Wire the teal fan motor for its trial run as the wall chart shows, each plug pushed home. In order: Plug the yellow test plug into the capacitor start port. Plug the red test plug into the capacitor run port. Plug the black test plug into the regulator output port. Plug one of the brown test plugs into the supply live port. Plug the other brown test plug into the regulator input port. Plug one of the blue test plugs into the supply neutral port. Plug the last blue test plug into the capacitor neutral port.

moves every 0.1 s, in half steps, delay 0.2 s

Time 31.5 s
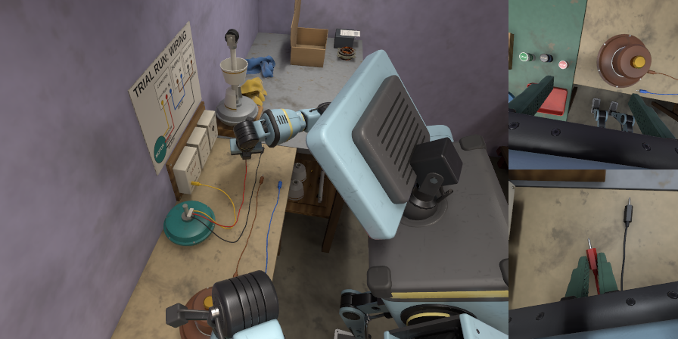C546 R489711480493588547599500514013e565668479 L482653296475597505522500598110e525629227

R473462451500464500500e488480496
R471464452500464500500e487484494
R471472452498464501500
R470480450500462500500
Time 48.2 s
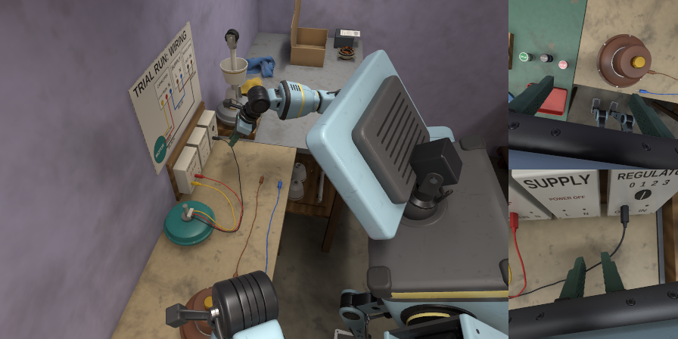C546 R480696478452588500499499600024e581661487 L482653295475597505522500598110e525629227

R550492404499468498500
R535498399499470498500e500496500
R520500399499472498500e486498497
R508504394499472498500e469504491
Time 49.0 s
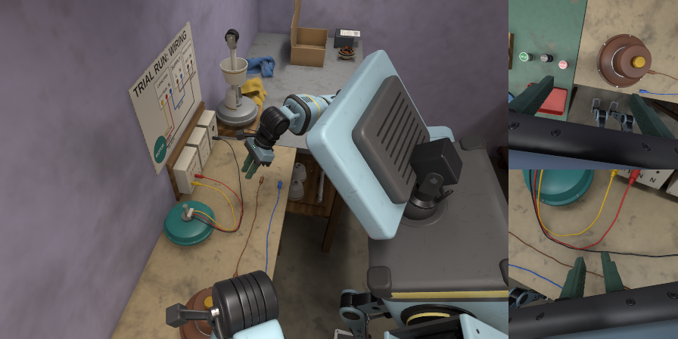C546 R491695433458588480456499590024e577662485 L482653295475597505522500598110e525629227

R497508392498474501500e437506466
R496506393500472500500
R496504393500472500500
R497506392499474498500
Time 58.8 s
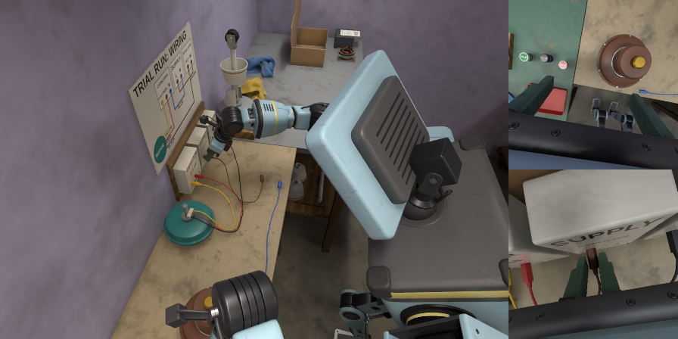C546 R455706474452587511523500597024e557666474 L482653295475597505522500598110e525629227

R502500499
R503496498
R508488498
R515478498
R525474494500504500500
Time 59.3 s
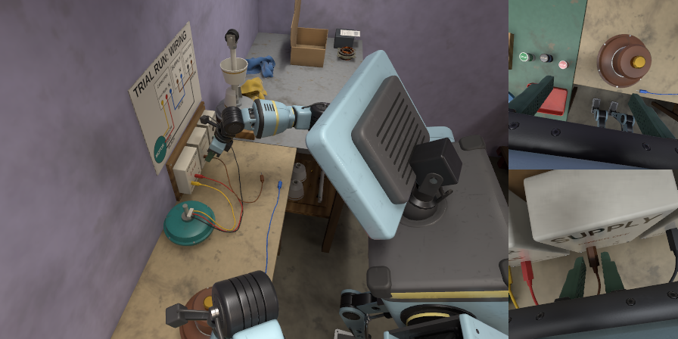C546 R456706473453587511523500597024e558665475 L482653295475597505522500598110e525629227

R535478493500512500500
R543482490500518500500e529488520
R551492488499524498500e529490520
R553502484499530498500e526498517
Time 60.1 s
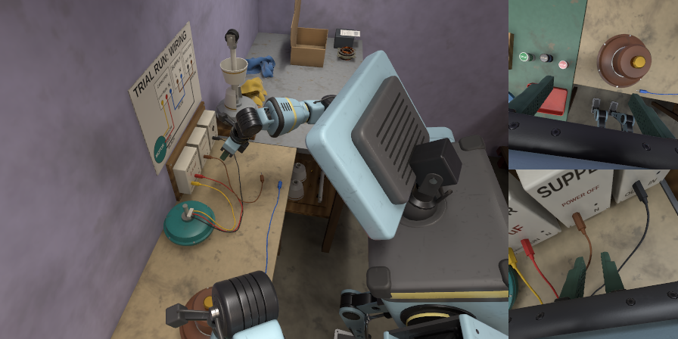C546 R473701469457587523548500588024e568663481 L482653295475597505522500598110e525629227

R558508484499536498500
R560510483499534498500
R560510483499534498500
R558510484499536498500
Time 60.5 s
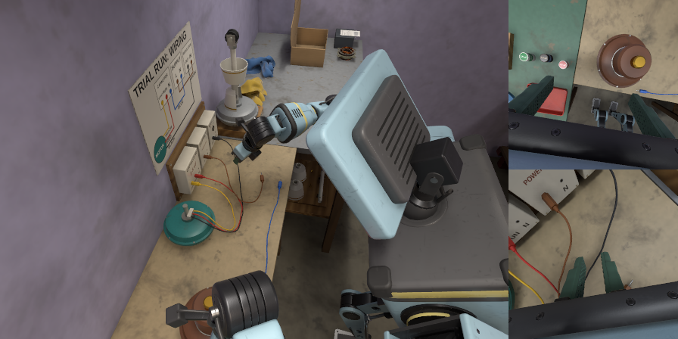C546 R487703464466588534572501570024e572665483 L482653295475597505522500598110e525629227

R553510484499536498500e504504502
R549512484500534500500e500502500
R539516488500534500500e496508498
R527522491497534499500e489512493
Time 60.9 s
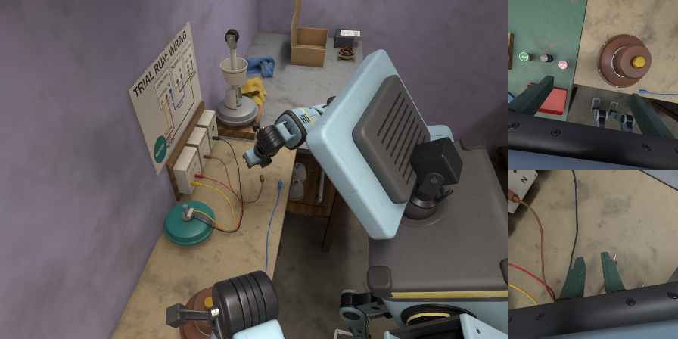C546 R500705460477588541588500548024e573666483 L482653295475597505522500598110e525629227

R513526494497534499500e481512488
R505526497499534498500e478506487
R501526497499530498500e477498488
R499522498500524500500e480492491
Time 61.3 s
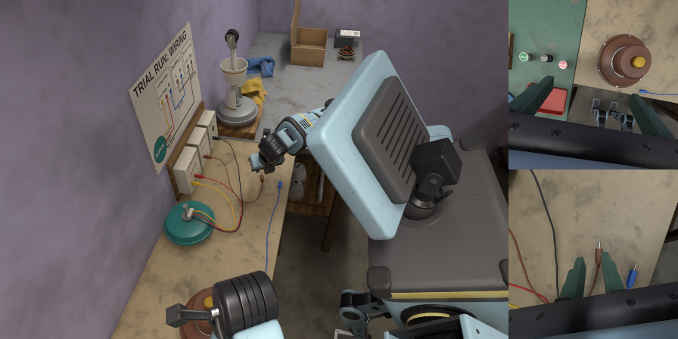C546 R505710459487588545596501527024e571668482 L482653295475597505522500598110e525629227

R500514500500518500500e488490496
R500508500500510500500e491490496
R500506500500504500500
hold
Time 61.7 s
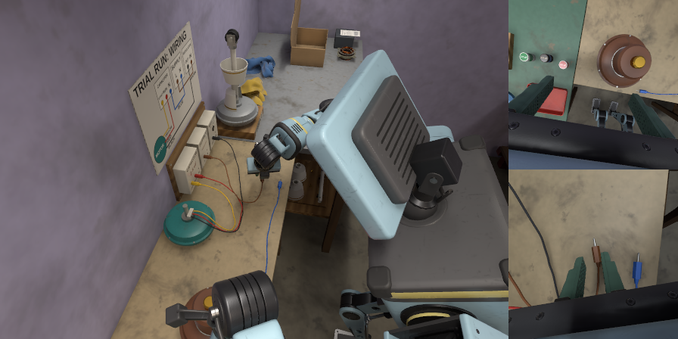C546 R505714459497588547600500506024e567666480 L482653295475597505522500598110e525629227

R500500500
hold
R500502500
R500512504
R502522508
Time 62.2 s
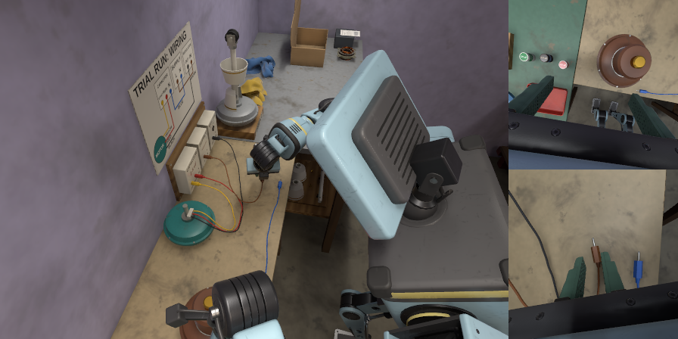C546 R505715458497588547600500506024e567666480 L482653295475597505522500598110e525629227

R504532507500502500500
R503536505
R500530504
R499520503
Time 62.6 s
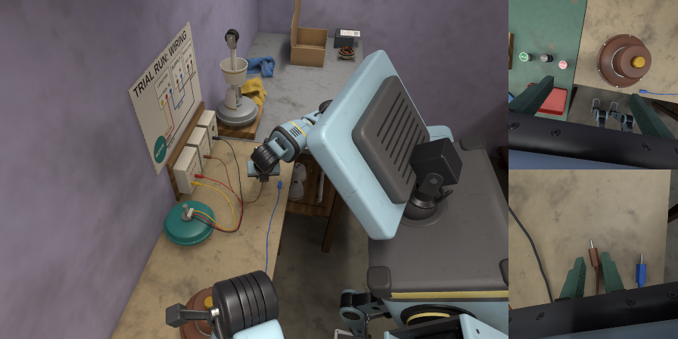C546 R506721460498588547600500505024e568669480 L482653296475597505522500598110e525629227

hold
hold
R500502500500500500476
hold
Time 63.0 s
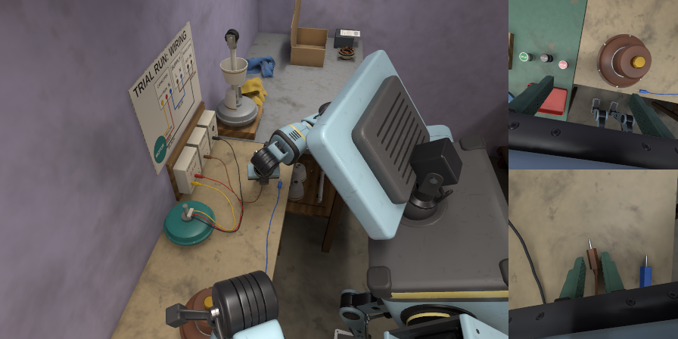C546 R506724460498588547600500505024e568670480 L482653295475597505522500598110e525629227

hold
hold
hold
hold
R500496500500496500500
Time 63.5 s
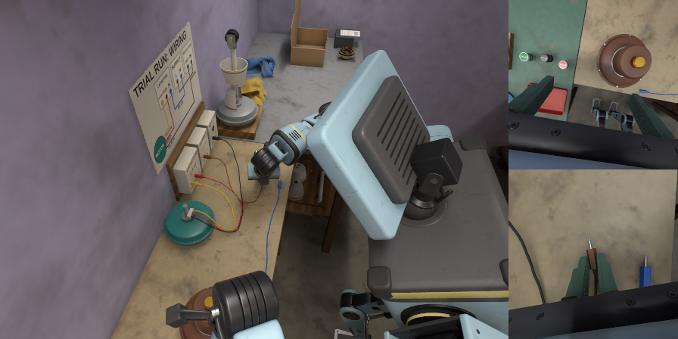C546 R506724460498588547600500505013e568670480 L482653295475597505522500598110e525629227

R500488500500492500500
R499474503500484500500
R499462505500478500500
R493452516500472500500
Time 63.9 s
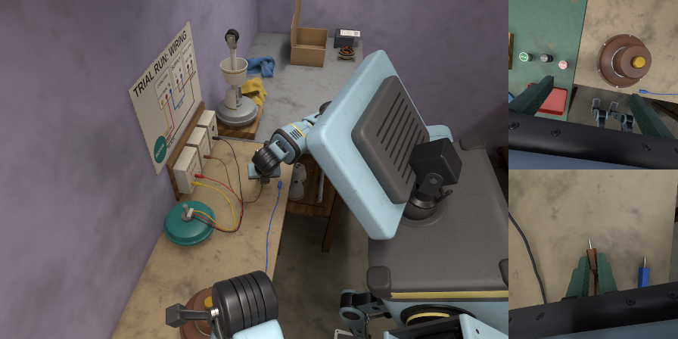C546 R506722460496588547600500509013e569669480 L482653295475597505522500598110e525629227

R488450526502468499500e525464518
R479450539502466499500e530466519
R473452549500466500500
R469456556500466500500
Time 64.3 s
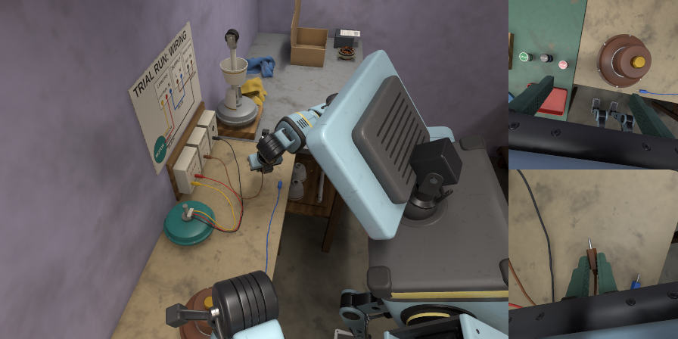C546 R503710466484588544594500535013e575662485 L482653295475597505522500598110e525629227

R468458559500464500500
R465462561500464500500
R463468562501466502500
R463480562501466502500
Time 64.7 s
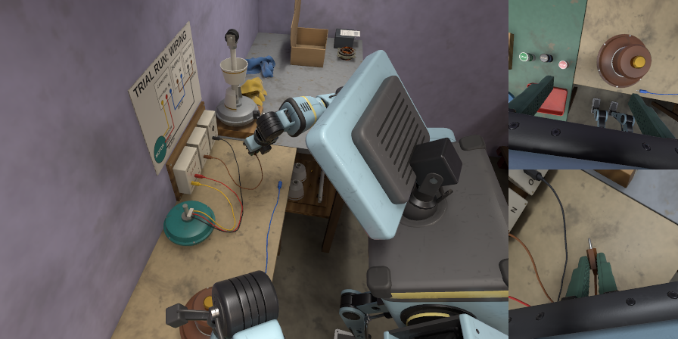C546 R497702477474588539583500556013e580659487 L482653295475597505522500598110e525629227

R460490562502464499500
R457500561502464499500
R455504560500464500500
R455510553500466500500
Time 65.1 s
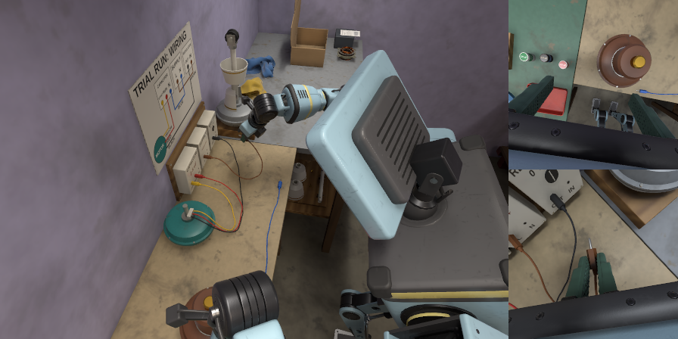C546 R487698493464588529563500578013e582657488 L482653295475597505522500598110e525629227

R455516546501468502500
R455522537501468502500e472504489
R457526529501468502500e464504487
R461526521501472502500
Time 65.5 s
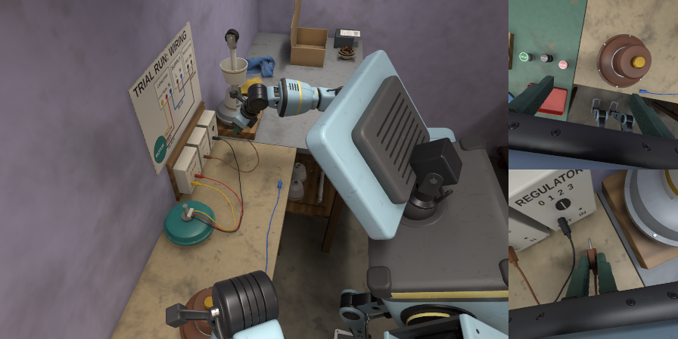C546 R477701504457588519541501591013e577659486 L482653296475597505522500598110e525629227

R470524516501478502500
R478518511501486502500
R487510506501492502500
R492504502500496500500
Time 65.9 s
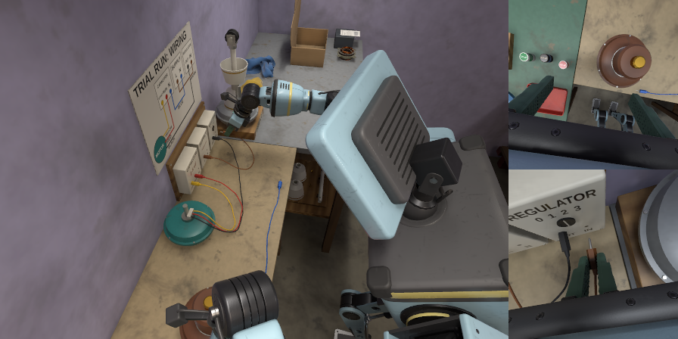C546 R470706508453587512525500597013e571661483 L482653296475597505522500598110e525629227

R497500499
hold
hold
hold
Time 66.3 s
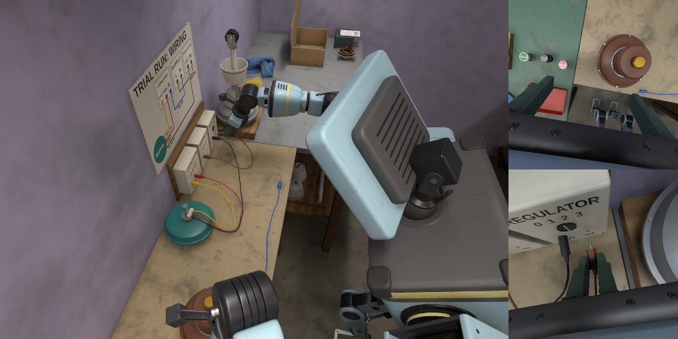C546 R469706508452587511523500597013e569661482 L482653295475597505522500598110e525629227

R497500502
R494500501
R491500501502500499500
R489500502
R489500502
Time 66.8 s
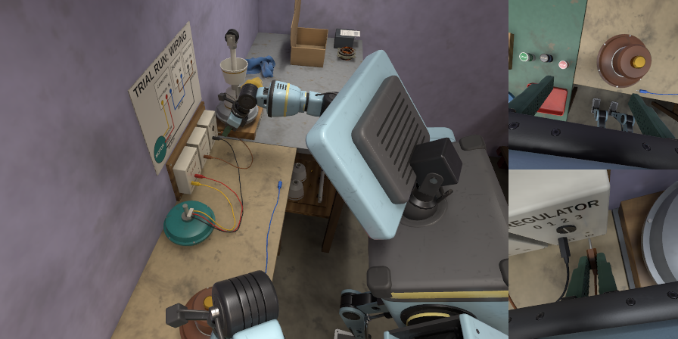C546 R468706509453587511523500597013e568661481 L482653296475597505522500598110e525629227

R489500502
R489500502
R488500500
R489502502
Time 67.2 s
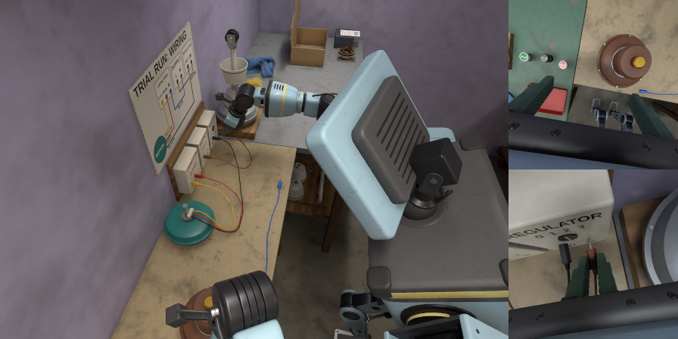C546 R466706509453588511523500597013e566661480 L482653295475597505522500598110e525629227

R488502503
R485502502
R485502502
R485502502
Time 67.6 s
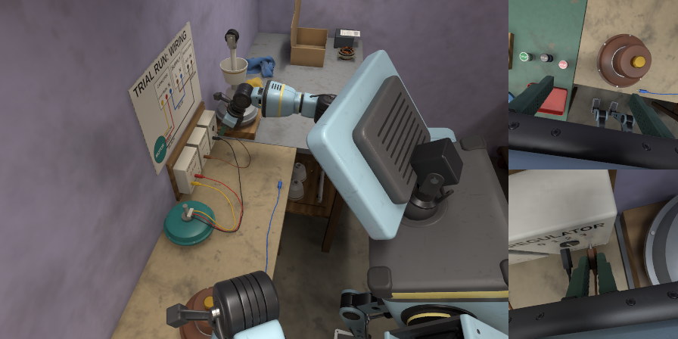C546 R464706509453588511523500597013e562661478 L482653295475597505522500598110e525629227

R483502503
R481502504
R481502504
hold
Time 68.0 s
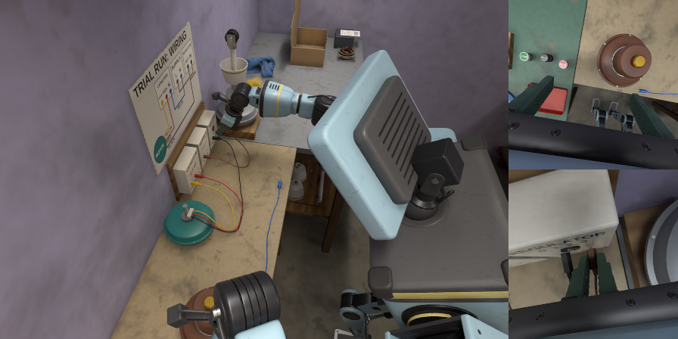C546 R463706510454588511523500597013e560661477 L483653295475597505522500598110e525629227

hold
hold
R493502500
R502502499
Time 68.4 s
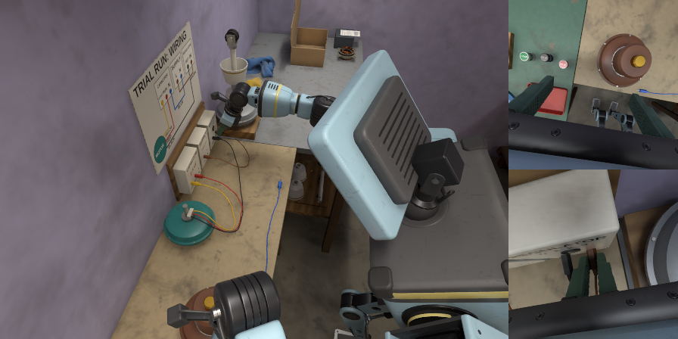C546 R463706510454588511523500597013e559660476 L483653295475597505522500598110e525629227

R503502498
hold
R501502497
hold
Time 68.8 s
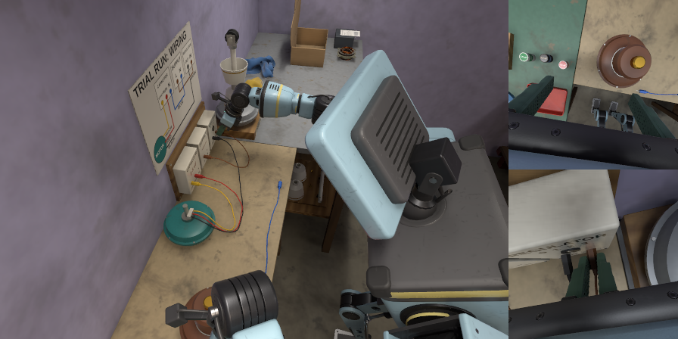C546 R463706510453587512523499597013e561661478 L482653296475597505522500598110e525629227

R501502497500498500511
hold
hold
hold
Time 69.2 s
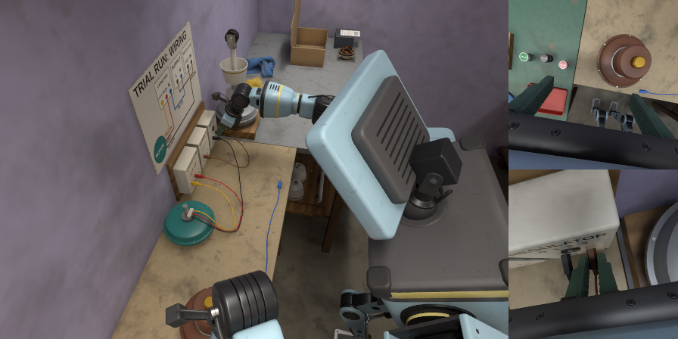C546 R463706509453587512523499597024e561661478 L482653295475597505522500598110e525629227

R503500501
R504494500
R508486498500502500500
R519476493500504500500
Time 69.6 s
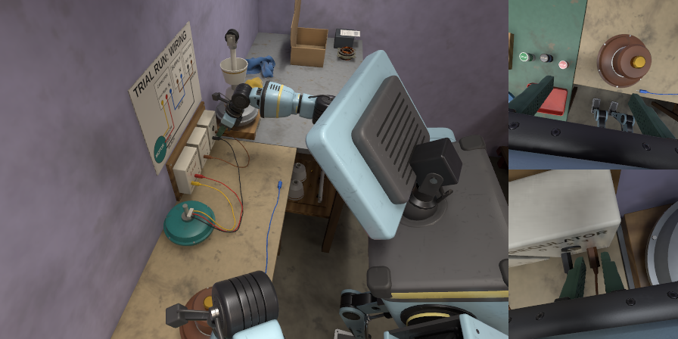C546 R464706509453587512523499597024e562661478 L482653296475597505522500598110e525629227

R530472489500506500500
R540470481500512500500
R548474471499520498500e556482527
R557482463499528498500
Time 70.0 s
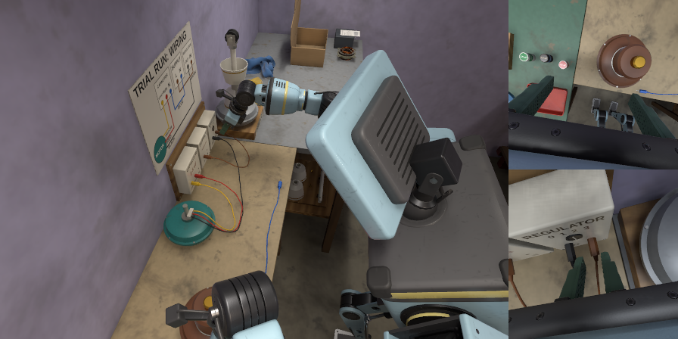C546 R470700506453587514528499596024e570659483 L482653296475597505522500598110e525629227

R560490457500534500500
R563494453500536500500
R563494453497538499500
R563496453497538499500
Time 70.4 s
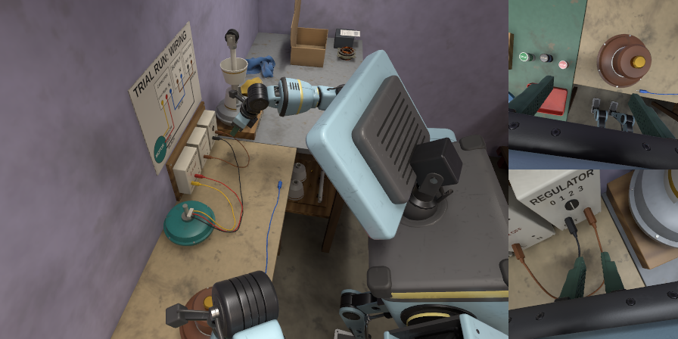C546 R483697497458587525550499586024e582657488 L482653295475597505522500598110e525629227

R562498451499536498500
R559502448499536498500
R557508444499538498500e503496501
R553514440499538498500
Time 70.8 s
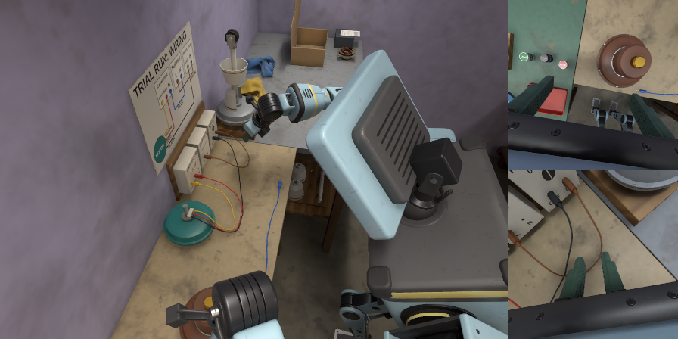C546 R496697486467588535573500569024e587657489 L482653295475597505522500598110e525629227

R549518438498536501500
R549522435498536501500
R549520435499538498500
R549518435499538498500
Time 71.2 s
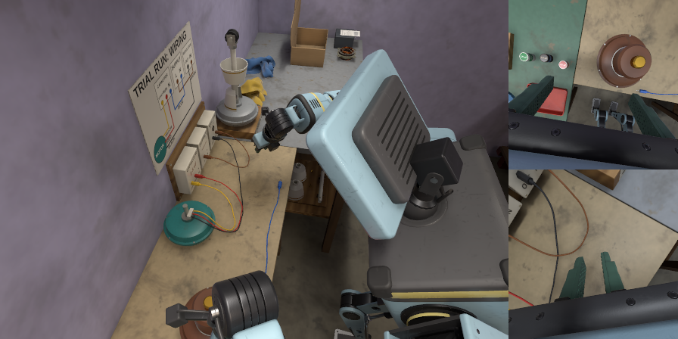C546 R508701472478588542589501546024e585658489 L482653295475597505522500598110e525629227

R549520435499538498500e465508489
R544522441499536498500e465506488
R537524449500536500500e464500487
R528530462499538498500e463488485
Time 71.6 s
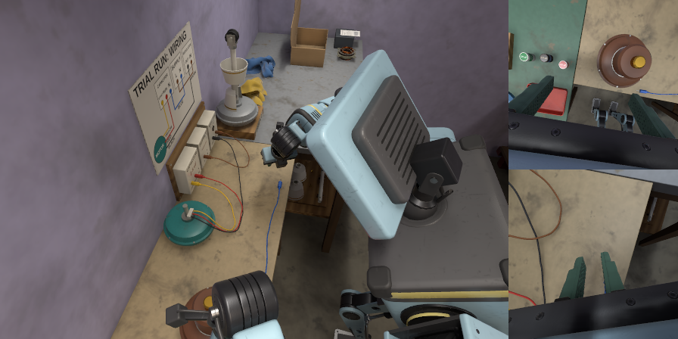C546 R518705458491588547598500519024e578660486 L482653295475597505522500598110e525629227

R518534475499536498500e469486488
R507534489500532500500e475490489
R501530497498528501500e483498492
R500520500498520501500
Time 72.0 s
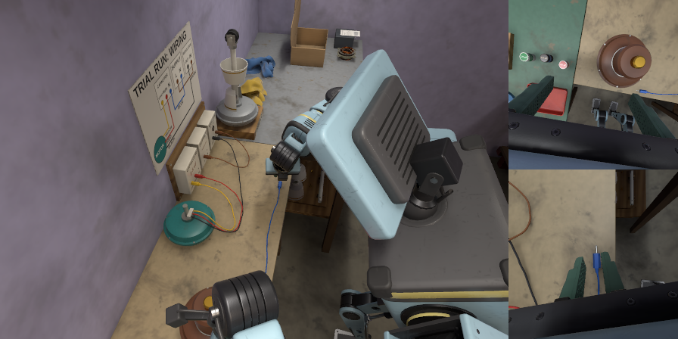C546 R522712452504588548600500492024e570658483 L482653295475597505522500598110e525629227

R500514500500512500500
hold
hold
R500500500
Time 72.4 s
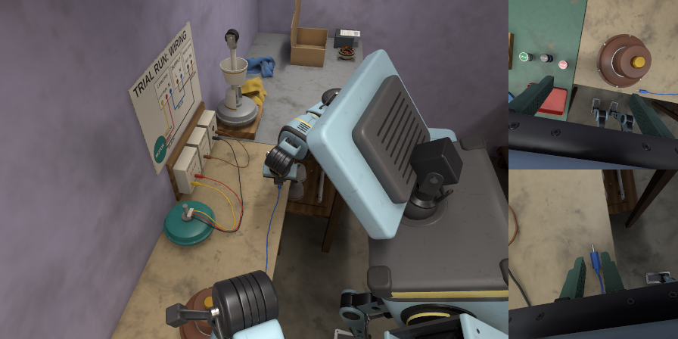C546 R522715452509588547598500481024e569658482 L482653296475597505522500598110e525629227

hold
R500502500
R501512497500502500500
R501522497
R499530498
R499534498497500499500
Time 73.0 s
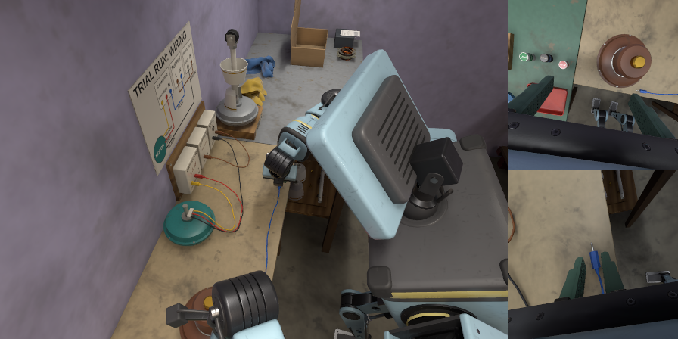C546 R522718452509588547598500480024e569660482 L482653295475597505522500598110e525629227

R501530497
R499520498
hold
hold
